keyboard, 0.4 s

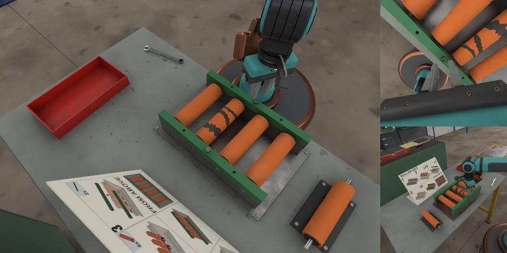R 175 512 406, 0 100 0, -96 0 -28, 22. Camera 650, -2 86 50, 100 2 0

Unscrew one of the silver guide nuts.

> f11 e1
